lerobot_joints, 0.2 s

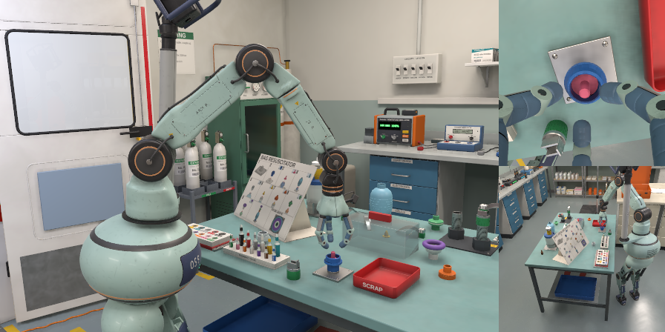R joints -16 39 104 2 31 89, 474 155 882, 1 5 -100, 27 -96 -4, 38, tips 0 -28 147, 23 13 147, -23 13 147. Torso joints 311. Base. Camera 514 -1104 1342, -22 96 -18, 98 22 -3
{"j1.pos": -16.5, "j2.pos": 38.7, "j3.pos": 103.9, "j4.pos": 2.0, "j5.pos": 31.1, "j6.pos": 89.1, "grip.pos": 27, "thumb_x.pos": 0.0, "thumb_y.pos": -28.0, "thumb_z.pos": 147.0, "index_x.pos": 23.3, "index_y.pos": 13.5, "index_z.pos": 147.0, "middle_x.pos": -23.1, "middle_y.pos": 13.3, "middle_z.pos": 146.9, "t1.pos": 310.8, "forward.pos": 0.0, "left.pos": 0.0, "turn_left.pos": 0.0}

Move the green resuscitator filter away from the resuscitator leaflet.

{"j1.pos": -19.1, "j2.pos": 33.7, "j3.pos": 104.9, "j4.pos": 4.2, "j5.pos": 33.0, "j6.pos": 83.3, "grip.pos": 44, "thumb_x.pos": 0.0, "thumb_y.pos": -39.6, "thumb_z.pos": 146.9, "index_x.pos": 34.3, "index_y.pos": 19.8, "index_z.pos": 146.9, "middle_x.pos": -34.4, "middle_y.pos": 19.6, "middle_z.pos": 147.1, "t1.pos": 310.8, "forward.pos": -0.1, "left.pos": 0.0, "turn_left.pos": 0.0}
